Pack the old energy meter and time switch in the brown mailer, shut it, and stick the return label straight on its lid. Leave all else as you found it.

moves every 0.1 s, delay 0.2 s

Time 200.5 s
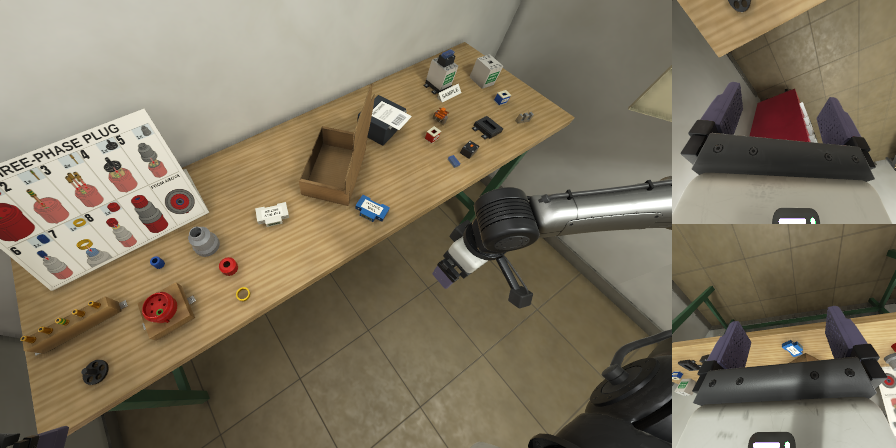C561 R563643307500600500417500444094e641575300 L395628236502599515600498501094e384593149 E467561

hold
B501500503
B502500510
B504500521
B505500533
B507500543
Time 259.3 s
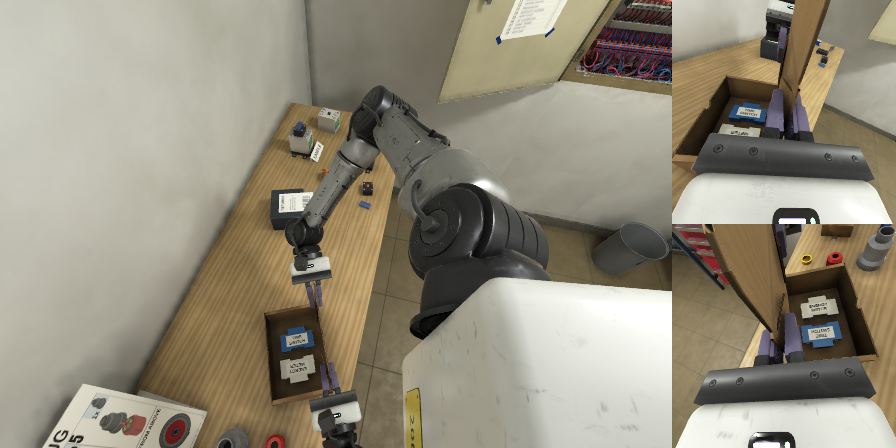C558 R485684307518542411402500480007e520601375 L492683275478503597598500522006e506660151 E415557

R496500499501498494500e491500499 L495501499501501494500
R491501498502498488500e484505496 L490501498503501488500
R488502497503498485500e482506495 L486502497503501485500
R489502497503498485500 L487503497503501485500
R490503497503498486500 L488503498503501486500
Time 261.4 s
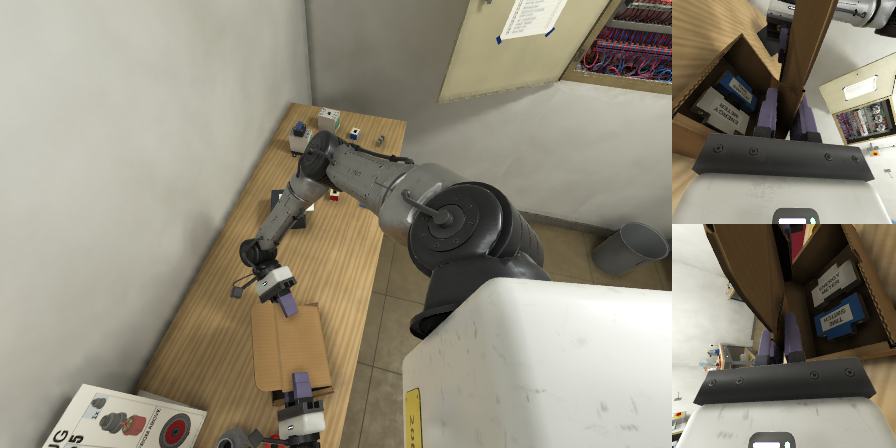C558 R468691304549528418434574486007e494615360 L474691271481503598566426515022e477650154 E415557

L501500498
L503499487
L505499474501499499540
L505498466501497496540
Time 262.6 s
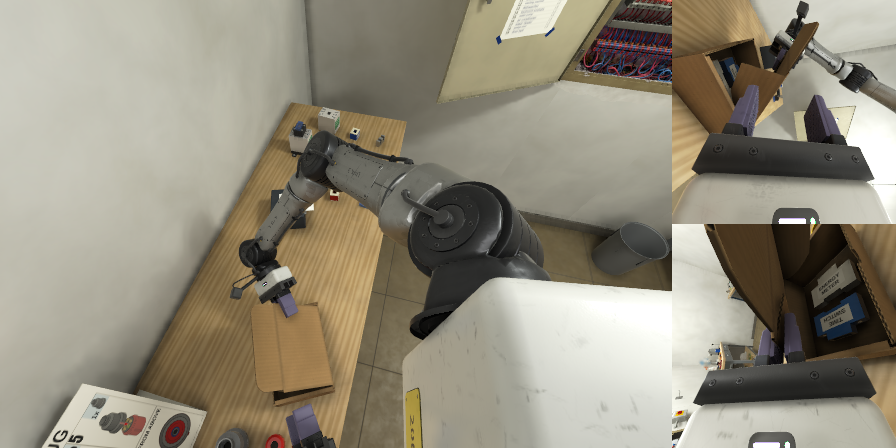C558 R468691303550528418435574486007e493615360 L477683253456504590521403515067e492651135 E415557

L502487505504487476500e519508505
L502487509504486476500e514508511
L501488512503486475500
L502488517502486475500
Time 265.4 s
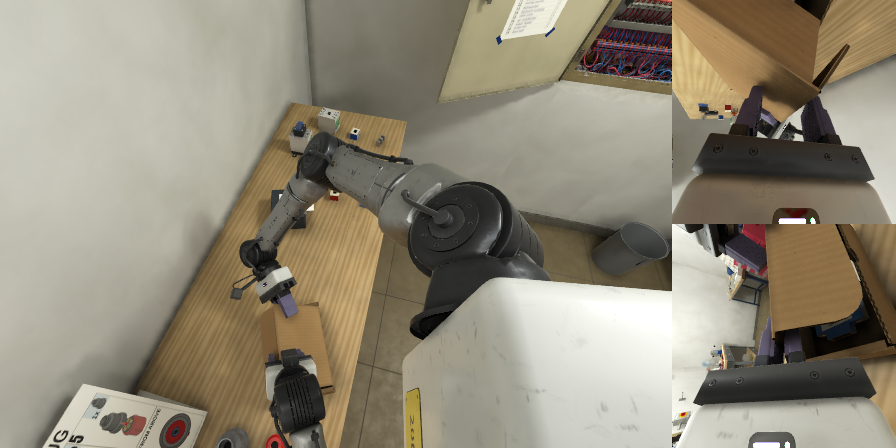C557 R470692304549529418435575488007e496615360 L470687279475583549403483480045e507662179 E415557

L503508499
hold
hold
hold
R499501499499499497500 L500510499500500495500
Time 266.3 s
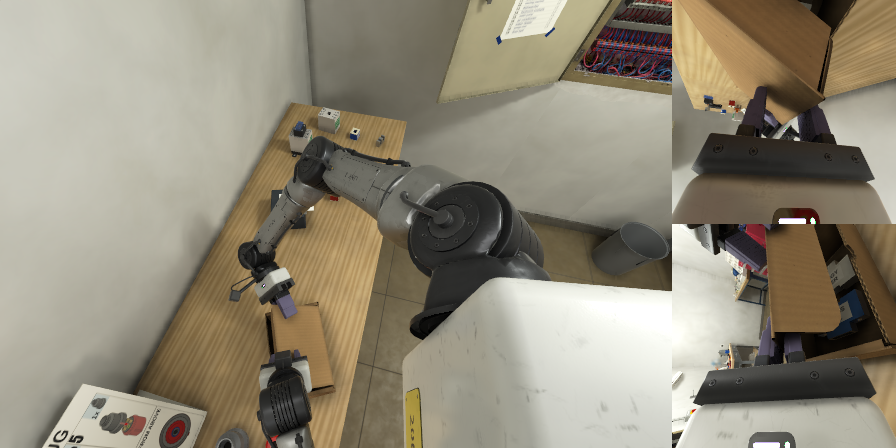C558 R467694303553525419445583489007e491618357 L467690278488585552402499479041e504661179 E415557

R496506499501500491500 L497515498502500489500
R496506499500500491500 L497515498502500490500
R496507499500500491500 L498515498502500490500
R497506499500500492500 L498515498501500491500
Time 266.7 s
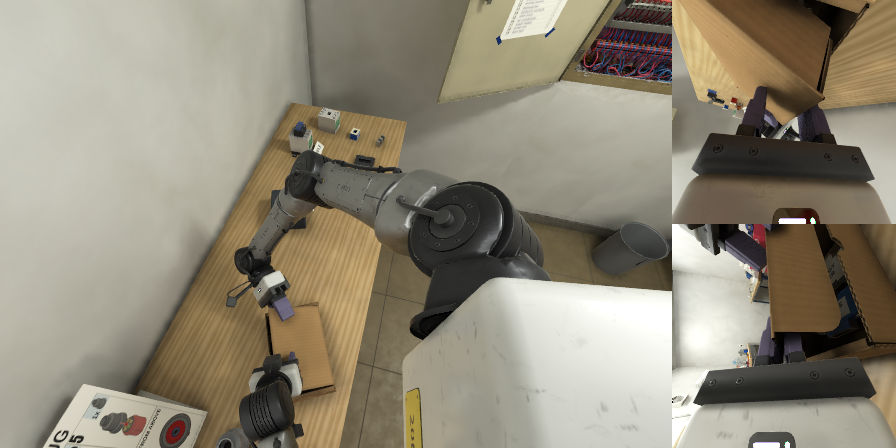C557 R467697304556520419456589492006e489621351 L467693278500584555403513480041e503661179 E415557

R497505499500500494500 L498513498501500493523
R499502499499501497500 L497510498499500500500
L495507498498500506529
R500499499 L494505497497500510500
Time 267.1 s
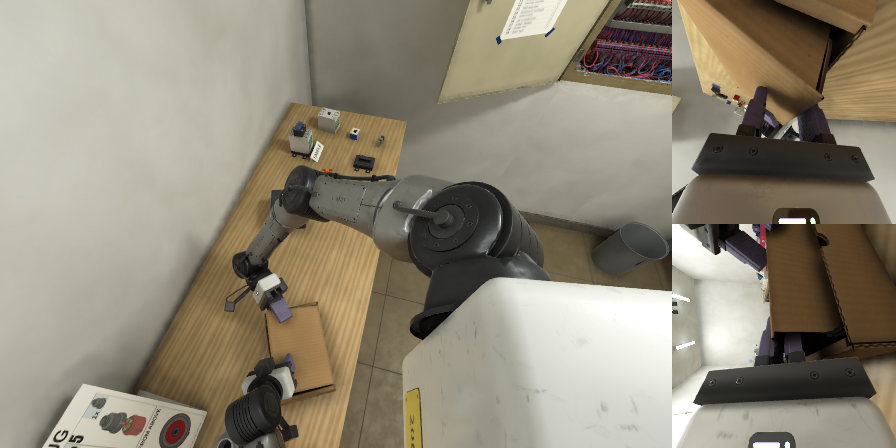C558 R464699303558516420466594494007e484625346 L464696277507582556405523479041e500660179 E415557

R500499499498500501500 L495504498498500510500
L498504498498500507500
hold
L501504499
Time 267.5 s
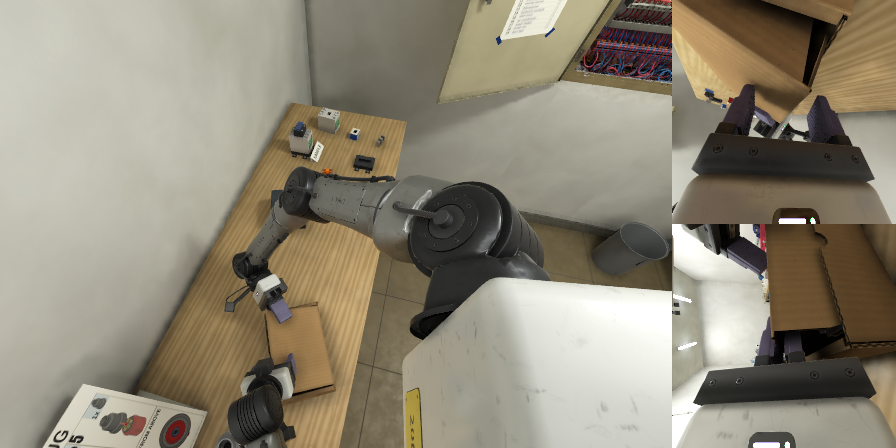C558 R464699302558516420465594493006e484625346 L462696276498584554403512478070e500660179 E415557

hold
hold
R500499499498500500510
hold
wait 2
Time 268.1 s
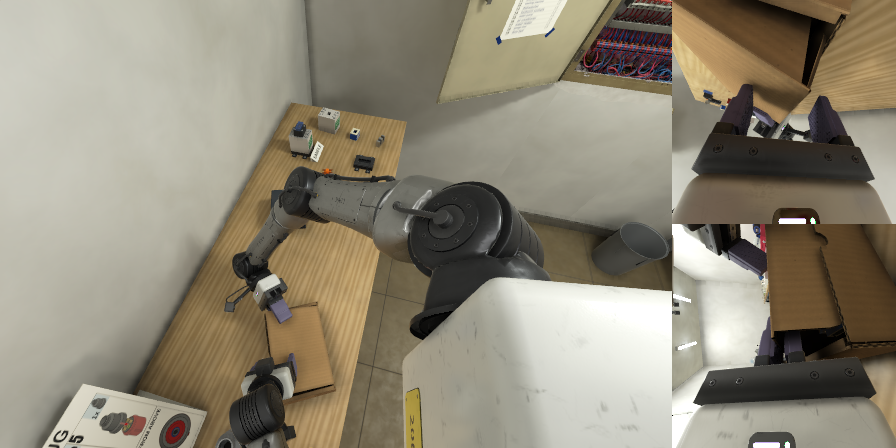C558 R464699302558516420466594493006e484625346 L462696276498584554403511478070e500660179 E415557

hold
hold
R497500506
R490498516
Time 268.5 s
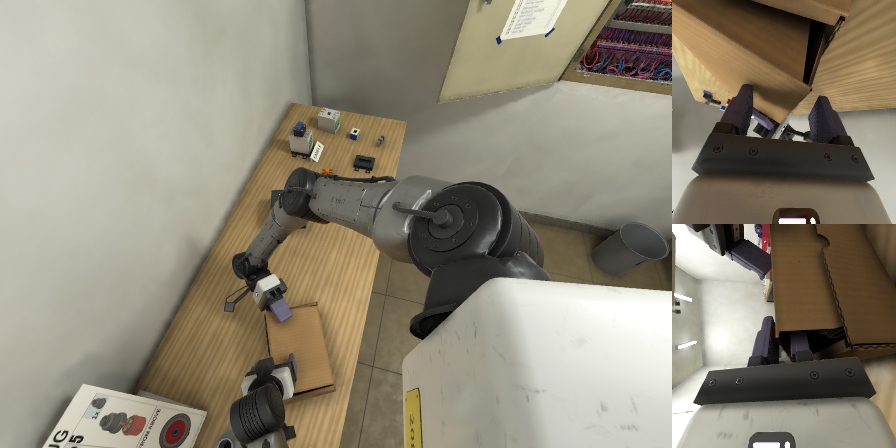C558 R464699302558515420465593492017e484625346 L462697276497584554403511478069e500660179 E415557

R484496524500501500519
R481494527
R483489531502506500500
R488483536503515499500
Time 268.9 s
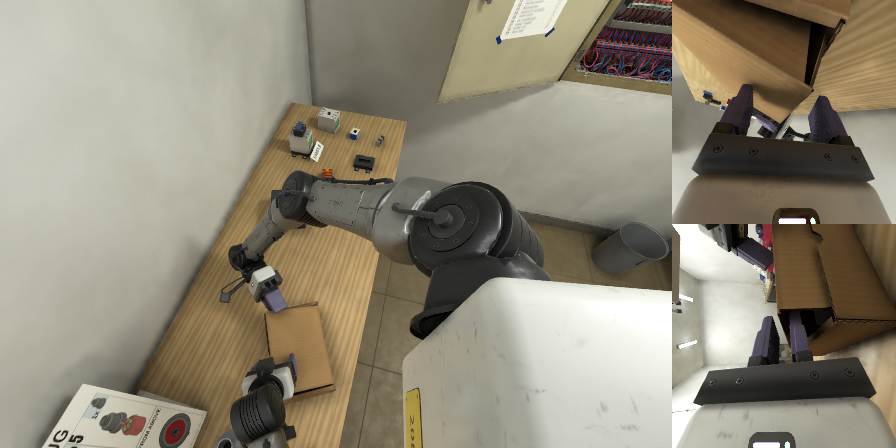C558 R458697311557514419465593492016e481626343 L462697276497584554403511478070e500660179 E415557

R494479543504522498500 L499505500500501501510
R498480544504526497500 L496510499500501502500
R500483543503527498500e531478535 L494513498499500505500
R503488543502527498500 L495511498498500509500
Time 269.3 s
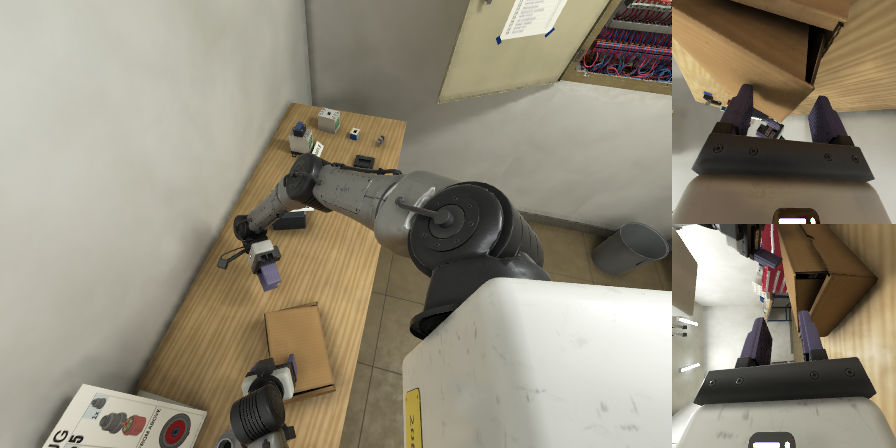C558 R454690327534518408467594507036e489619355 L461699276497584554403510479070e500660178 E415557

R505491543502527498500 L497509499497500512500
R508494542501527497500 L500508499497500512500
R511497541500527497500 L501507500498500509500
R512500540499528497500
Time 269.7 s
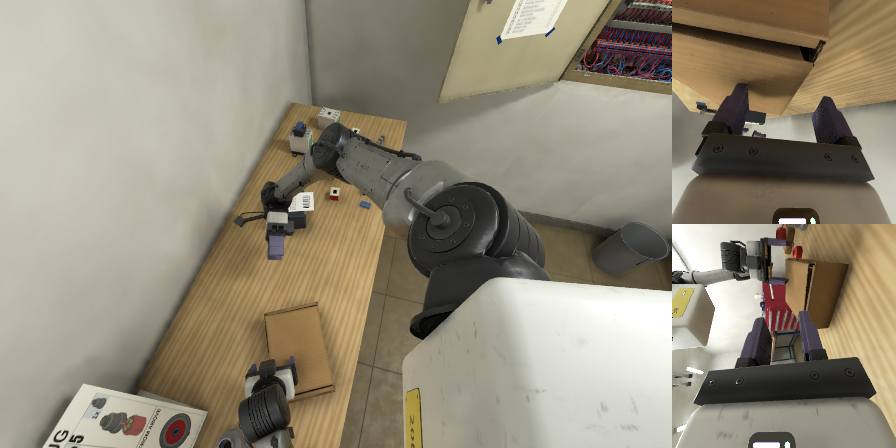C557 R459685346496520402476595521036e506612366 L462702277485585551402495479080e503661179 E415557

R513501539499528497500 L500495500500500502500
R515503539499527497500 L500485500
R517505538498527497500 L500478500
R518507538498527496500 L499480500
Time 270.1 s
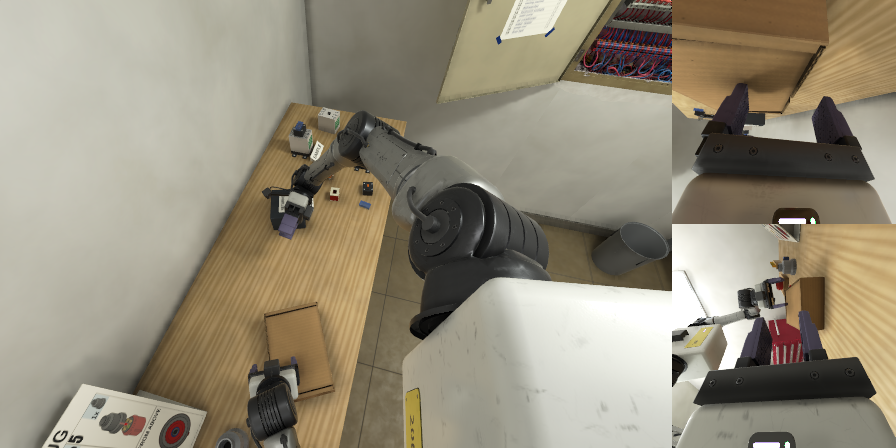C558 R461685362459520411490596527036e515610370 L460701276481584550403491479080e502661178 E415557

R519508537498527496500 L499488500
R520509536497526496500 L500495500
R521511536497526496500
R522513535497527495500e515503499
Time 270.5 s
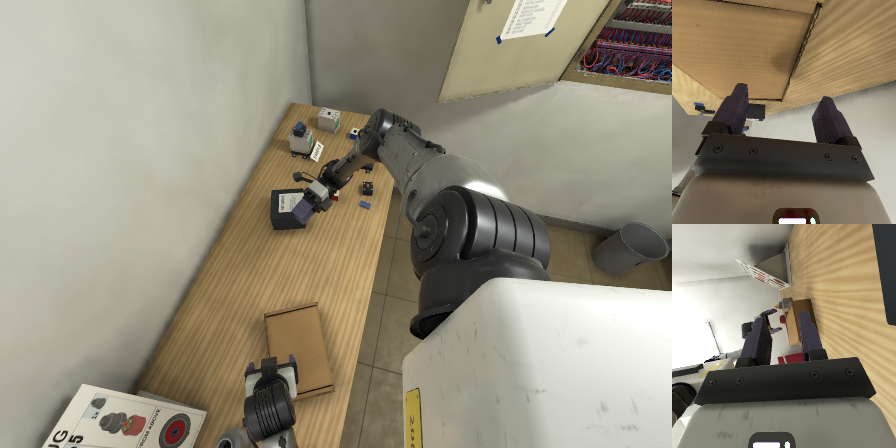C558 R469689378430521432505597524036e525610372 L460695276481584550403491479080e501661178 E415557

R523513534497527494500
R524514534497527494500
R524515532497526494500
R523515529497524495500 L500500500
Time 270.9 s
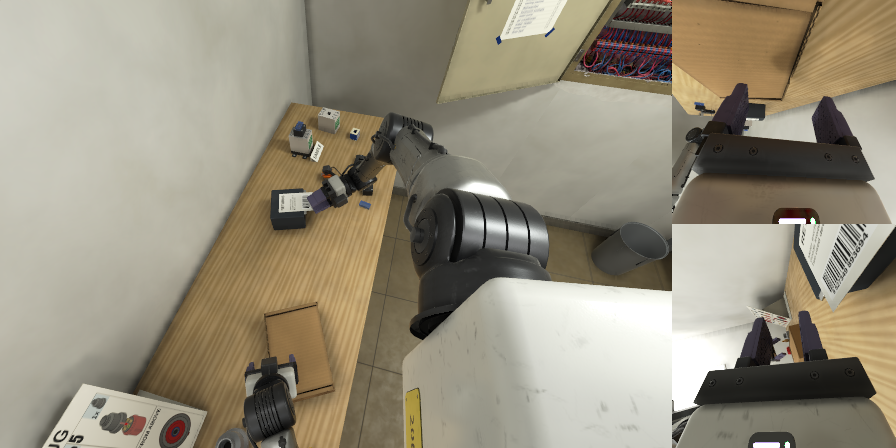C558 R479694393411525462521597515036e532612371 L460695276481584550403491479080e502661178 E415557

R519512523498519496500
R514509517499514496500
R508506510499509497500
hold
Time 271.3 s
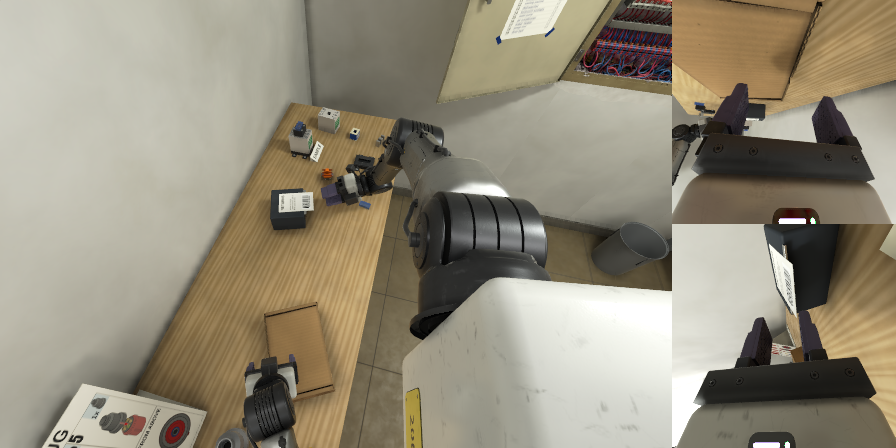C558 R487699403406530488530595505036e537613370 L460695276481584550403491479080e501661178 E415557

hold
hold
hold
R490504499
R481508498
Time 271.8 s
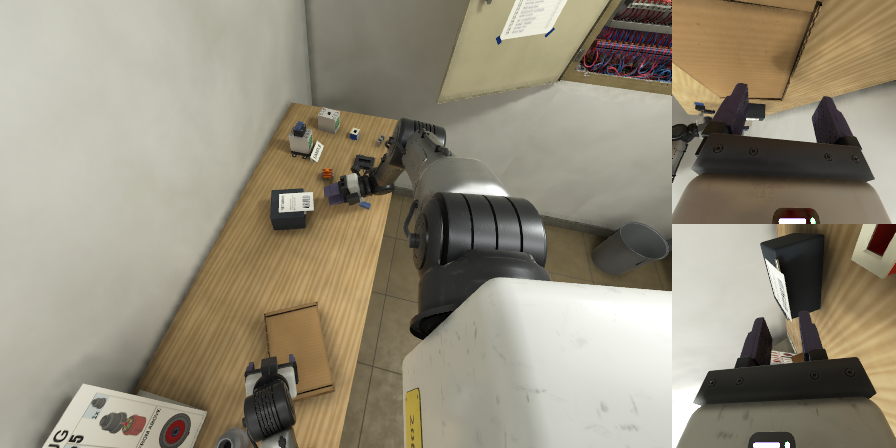C558 R488700404405531491531595503036e537613370 L460695276481584550403491479080e502661178 E415557

R476510497500500501500
R479507498
R483504498
R485502499
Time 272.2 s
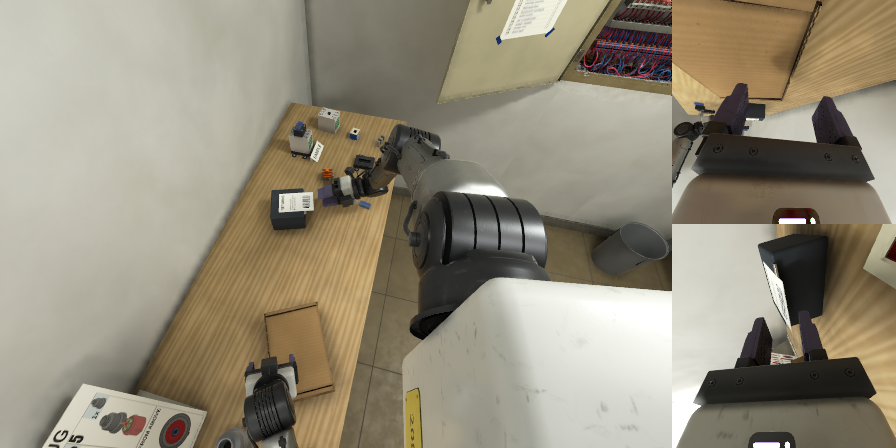C558 R480703403405530491530595503036e533618367 L460695276481584550403491479080e502661178 E415557

R485501499
R486501499500501500464
R492500500
R497500500
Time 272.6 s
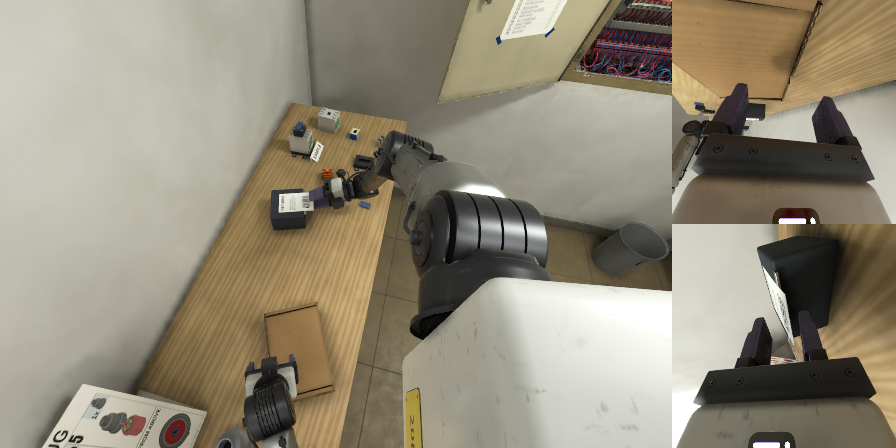C558 R474704402405530491530595503036e531619367 L460695276481584550403491479080e502661178 E415557

hold
hold
hold
hold
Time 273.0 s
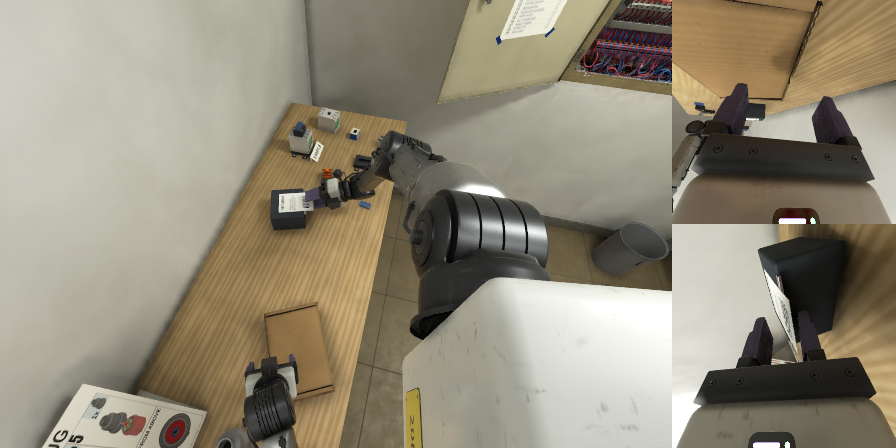C558 R472704402405530492530595503024e530619367 L460695276481584550403491479080e502661178 E415557

hold
hold
hold
R500499500 L500500500499501501460
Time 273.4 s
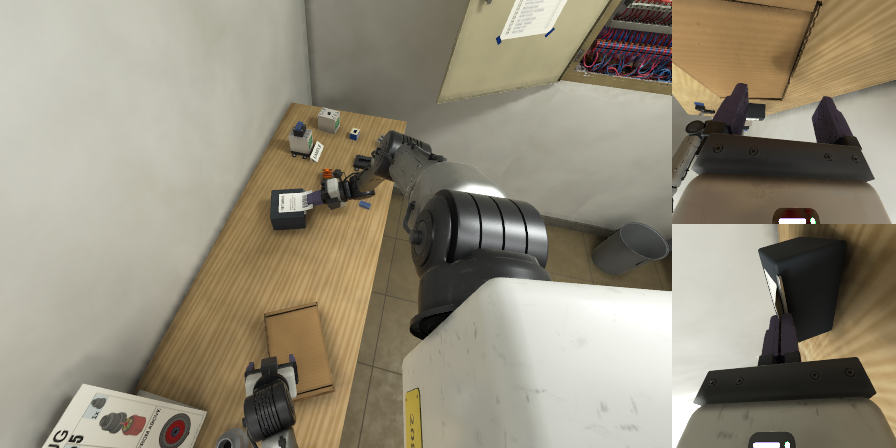C558 R472704402405530492530595503000e530619367 L460695276481584550403491479080e502661178 E415557

R499493500 L498499502498509505460
R498485499 L496498505496517509460
R497480499 L494497506495521512500
R497479500 L495496507495522512500
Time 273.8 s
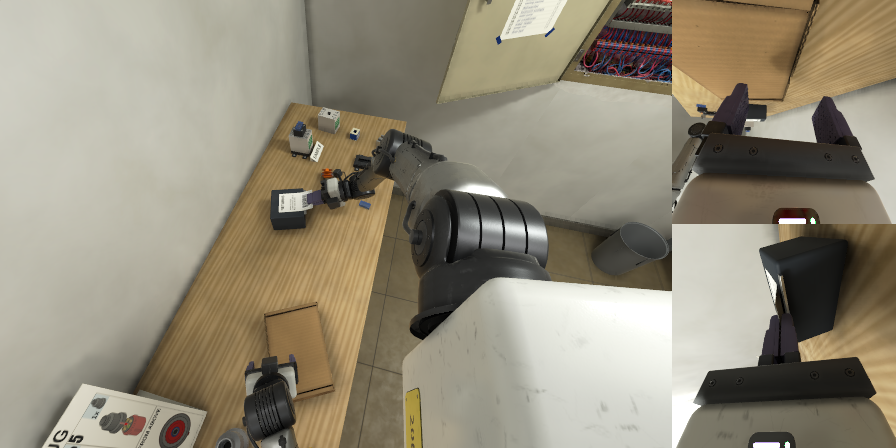C558 R472702402405530492530595503000e531615369 L459695276481585550402486487080e497660177 E415557

R497476500 L495496507495523512460
R496473498500499500500 L495496507495524511460
R496474490500497500500 L495496508495524511460
R498480479500496499500 L495496508496524511460
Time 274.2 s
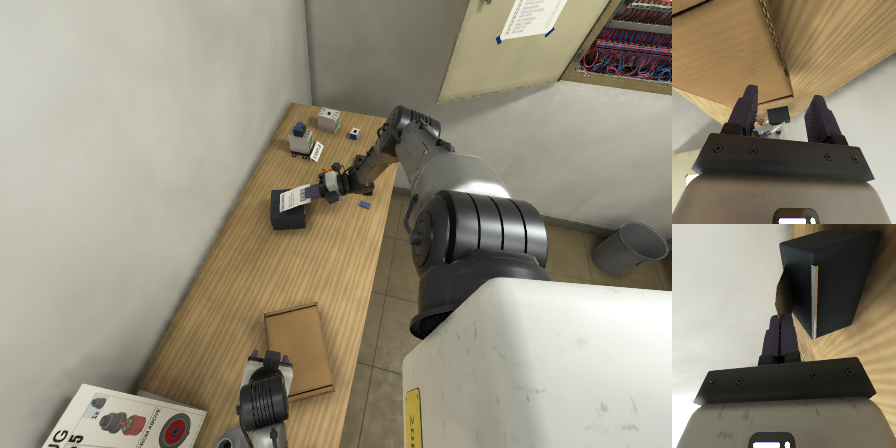C558 R470691402405531492530595503000e534603375 L457693280483585549409467525046e486656178 E415557

R501488462500495499500 L495495507496524511463
R503495449500496499500 L495496506496524510500
R504499442500497500500 L496497506496524510500
R504500441500497500500e500492502 L496497505497522509500
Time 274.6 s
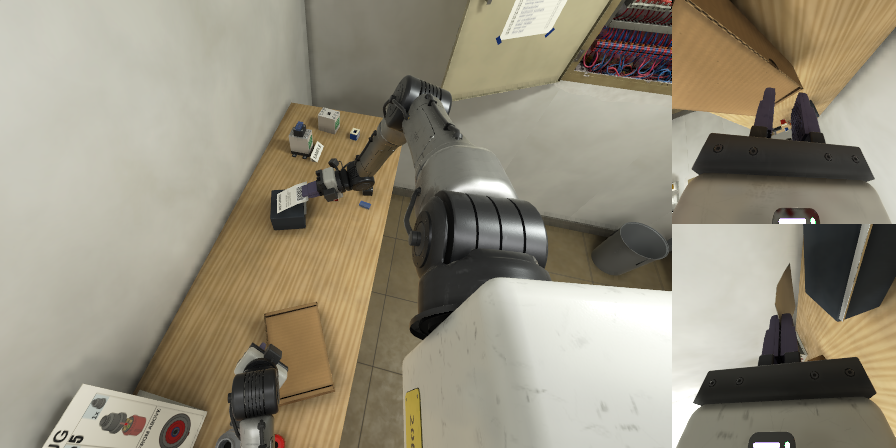C558 R470685391406532487531595505000e536593378 L455691282486586549426458553014e475650179 E415557

R504500441500497500500 L497498504498518507500
R503499441500497500500 L498499502498513505500
R505500441 L500499501499507503500
R505501442499498500500
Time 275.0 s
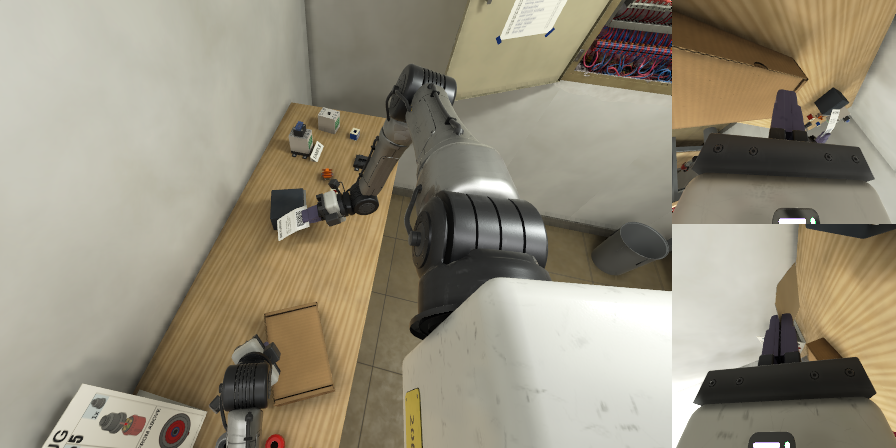C558 R472684366407532484531595506000e536591379 L453691284490587549450453573000e468645181 E415557

R505502442499498500500 L500500500
R504501442500498500500
R504501442500498499500
R505502443500498499500
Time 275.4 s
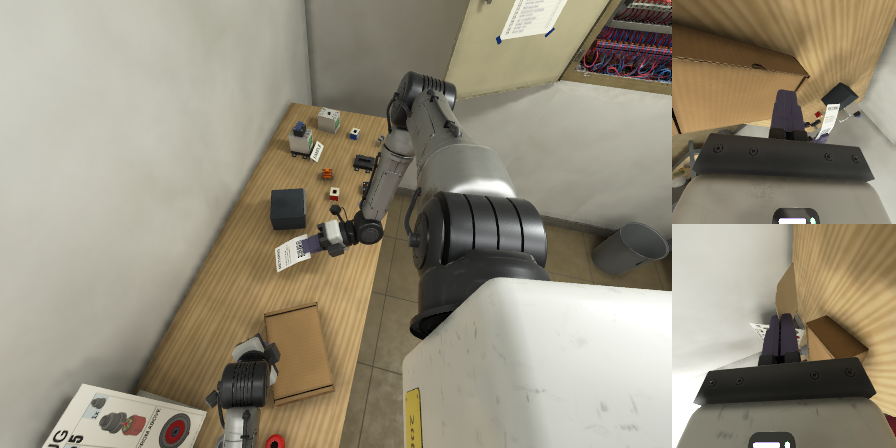C558 R474685342407532481532595506000e537596377 L453690285491587549454453575000e467645181 E415557

R506502442e499527490
R506502442500499500500e498530488
R505502442500498500500
R505503444
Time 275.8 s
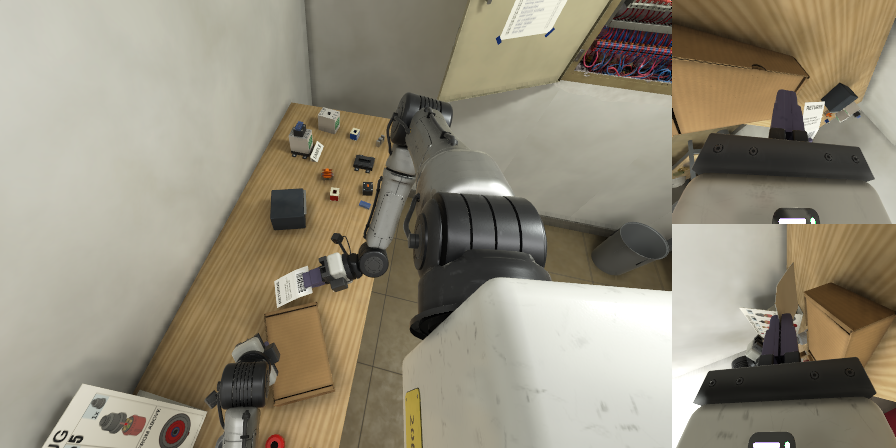C558 R477686314408533480532594507000e537607373 L453690284491587549454453575000e467645181 E415557

R505503450
R504502459500499500500
R503501471
R502501481
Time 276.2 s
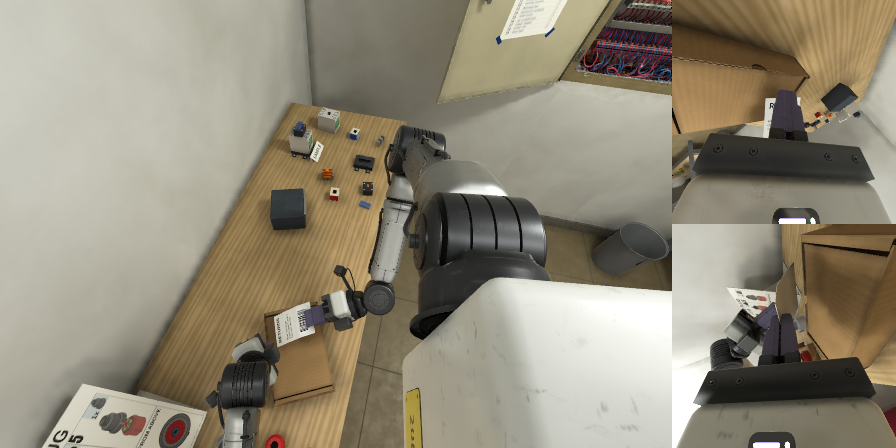C558 R479687295408533478532594508000e538621366 L453690284491587549454453575000e467645181 E415557

R501501491
hold
R500500500
R500500500
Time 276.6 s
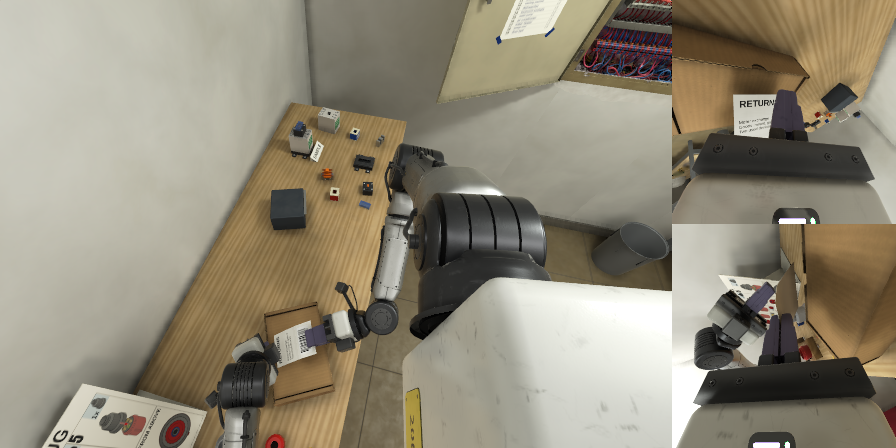C558 R480687288408533478532594508000e538624363 L453690284491587549454453575000e467645181 E415557

hold
hold
R498508500
R497515500
